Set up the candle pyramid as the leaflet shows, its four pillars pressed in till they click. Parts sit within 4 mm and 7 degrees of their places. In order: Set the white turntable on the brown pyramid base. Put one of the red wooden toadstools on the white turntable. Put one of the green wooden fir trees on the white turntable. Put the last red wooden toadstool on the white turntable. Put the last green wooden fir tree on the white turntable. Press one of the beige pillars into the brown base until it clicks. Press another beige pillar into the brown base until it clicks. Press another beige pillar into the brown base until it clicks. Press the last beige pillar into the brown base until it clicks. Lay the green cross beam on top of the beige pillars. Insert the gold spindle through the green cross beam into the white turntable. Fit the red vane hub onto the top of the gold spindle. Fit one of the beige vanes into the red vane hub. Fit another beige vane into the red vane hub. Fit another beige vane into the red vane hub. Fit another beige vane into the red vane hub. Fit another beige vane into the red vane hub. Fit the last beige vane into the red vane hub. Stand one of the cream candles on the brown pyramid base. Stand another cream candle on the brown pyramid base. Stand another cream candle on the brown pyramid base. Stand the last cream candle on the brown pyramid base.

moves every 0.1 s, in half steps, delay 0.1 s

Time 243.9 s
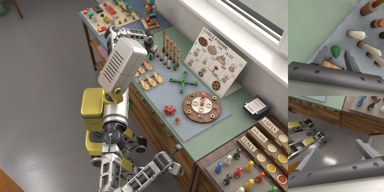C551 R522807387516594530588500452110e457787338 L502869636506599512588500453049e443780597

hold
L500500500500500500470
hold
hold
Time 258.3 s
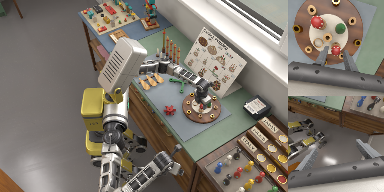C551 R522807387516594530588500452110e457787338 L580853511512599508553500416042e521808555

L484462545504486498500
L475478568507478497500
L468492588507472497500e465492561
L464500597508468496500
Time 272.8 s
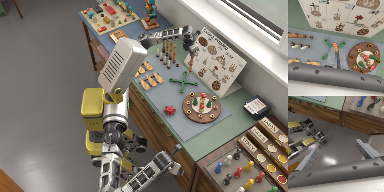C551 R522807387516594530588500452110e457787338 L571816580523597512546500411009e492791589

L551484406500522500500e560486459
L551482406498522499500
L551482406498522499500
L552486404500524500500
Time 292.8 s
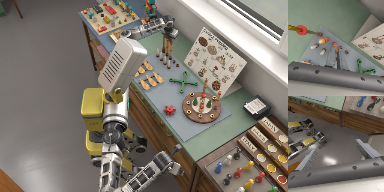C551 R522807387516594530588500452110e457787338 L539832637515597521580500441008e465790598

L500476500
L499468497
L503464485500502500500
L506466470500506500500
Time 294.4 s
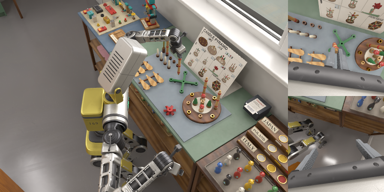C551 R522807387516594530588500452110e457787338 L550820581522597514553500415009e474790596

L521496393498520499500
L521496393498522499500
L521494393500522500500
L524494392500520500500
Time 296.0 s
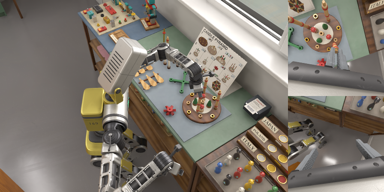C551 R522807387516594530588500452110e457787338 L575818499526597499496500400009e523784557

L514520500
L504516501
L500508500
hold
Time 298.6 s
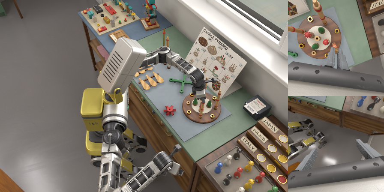C551 R522807387516594530588500452110e457787338 L578828499528596498495500400009e523790558

hold
hold
L500500500500502500525
hold
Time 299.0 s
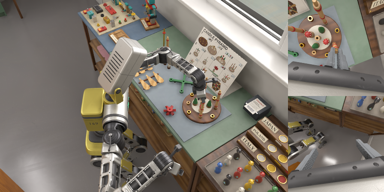C551 R522807387516594530588500452110e457787338 L578828499526597499495500400009e523789557

L500500500500500500500
hold
hold
L500492500
L499482502
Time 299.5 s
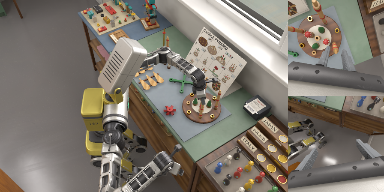C551 R522807387516594530588500452110e457787338 L578828499526597499494500400034e523789557

L498468506500498500500
L495460514500496500500
L490460535500492500500
L483468556500488500500
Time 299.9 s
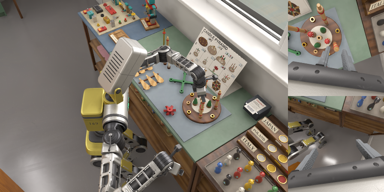C551 R522807387516594530588500452110e457787338 L578822500526597499495500400034e522787558

L477482579500484500500e466492557
Re500500500 L471494594500482500500e452496569
L467502604500478500500e443500572
Re503506499 L468504606500478500500
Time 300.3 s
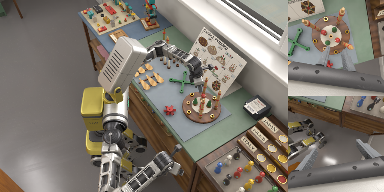C551 R522807387516594530588500452110e457786338 L573817516527596502506500400034e515785569

L469500605500478500500
L466502605500478500500
L466506605501478503500
L467504606501478503500
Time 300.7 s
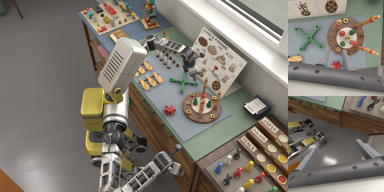C551 R522807387516594530588500452110e457787338 L565818542526596506525500403034e498786586

L468502606500478500500
L468502606500478500500
L468504606500478500500
L469504605502478501500
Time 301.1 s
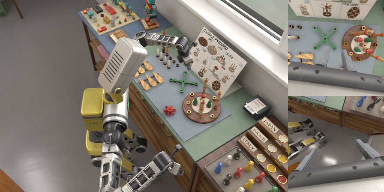C551 R522807387516594530588500452110e457787338 L559818562524597510538499408034e487787592

L467502604502478501500
L466502605500478500500
L466502605500478500500
L468502606500478500500
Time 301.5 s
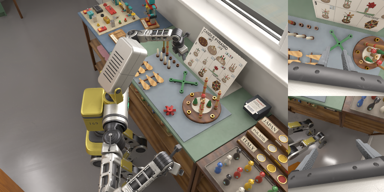C551 R522807387516594530588500452110e457787338 L552819584522597513553500415034e474788596

L467502606500478500500
L466504605502478501500
L466504605502478501500
L467502604500478500500
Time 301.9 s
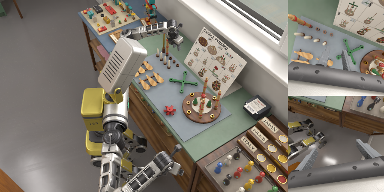C551 R522807387516594530588500452110e457787338 L545820607519597517566500425034e466787598

L466502605501478498500
L467504604503478499500
L469506600502480501500
L472510590500482500500
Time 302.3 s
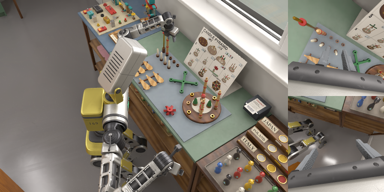C551 R522807387516594530588500452110e457787338 L538820630517597520577500437034e463787598

L478516570500484500500
L485520550503488499500
L493520527
L498516510500498500500
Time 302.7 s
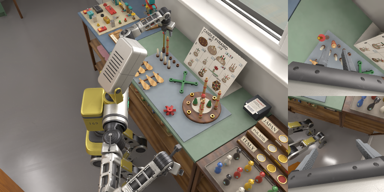C551 R522807387516594530588500452110e457787338 L533823645514597521584500446034e465788598

L499508502
hold
hold
L501508498500500500496
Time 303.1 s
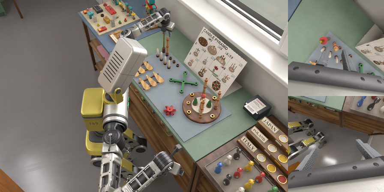C551 R522807387516594530588500452110e457787338 L533826647514597522585500447034e465788598

L501518498
L501528498
L501530498
L501522498
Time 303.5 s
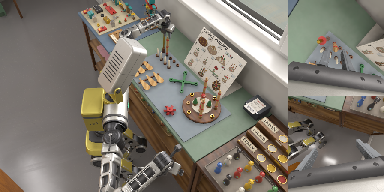C551 R522807387516594530588500452110e457787338 L533830647514597522585500447030e465788598

L500514500
hold
hold
hold
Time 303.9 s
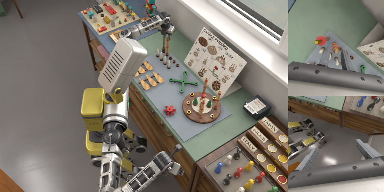C551 R522807387516594530588500452110e457787338 L533833647514597522585500447030e464789598

L500500500502500501470
hold
L501500498500500500500
hold
L500498500
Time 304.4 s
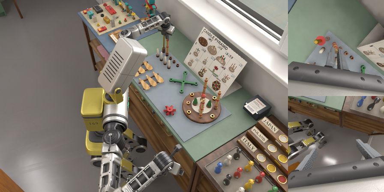C551 R522807387516594530588500452110e457787338 L533832646514597522585500447008e464789598

L500492500
L500482500
L500472500
L503466495500502500500
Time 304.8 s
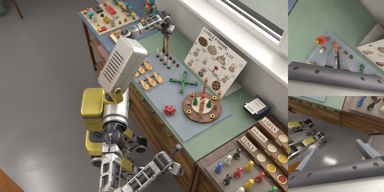C551 R522807387516594530588500452110e457787338 L533830646514597522585500447008e464788598

L509464484500504500500
L517468465500510500500
L527474443500516500500
L535484425500520500500
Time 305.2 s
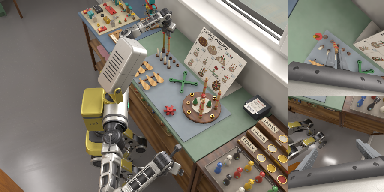C551 R522807387516594530588500452110e457787338 L536823641515597521582500442008e465788598

L542490412498522499500
L546494405498524499500
L547494404500526500500
L547494401499528502500
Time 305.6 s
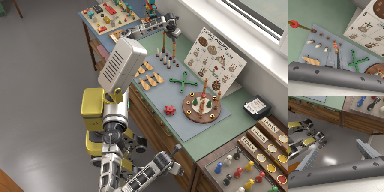C551 R522807387516594530588500452110e457787338 L545821622519596518571500429008e466788598

L546494403499526502500
L546494403500526500500
L541494402500526500500
L533494399498526499500e535498492
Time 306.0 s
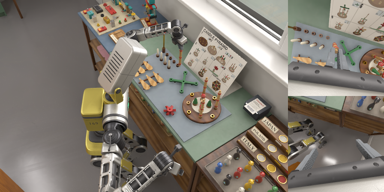C551 R522807387516594530588500452110e457787338 L554819601521597515556500417008e473789597

L526494396498526499500e532496493
L517494395500526500500e531498490
L513496394500528500500
L509494392499528502500
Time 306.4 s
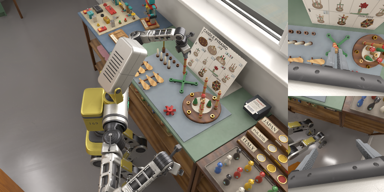C551 R522807387516594530588500452110e457787338 L559818579524597510538501408008e480789595

L506494392499526502500
L506494392500526500500
L506496392498526499500
L506496392498526499500e551496472
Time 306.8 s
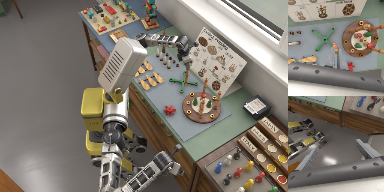C551 R522807387516594530588500452110e457787338 L560817556525597505519501402008e489790591

L506494392500526500500
L506498400500524500500
L503508415499520502500
L503516436500516500500
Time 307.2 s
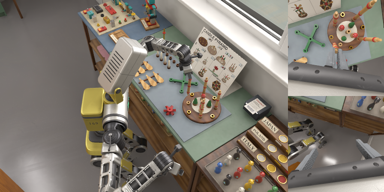C551 R522807387516594530588500452110e457787338 L561817532525597500500500400008e503790582

L502520458500512500500
L502522477
L501518491
L500512500498500499500
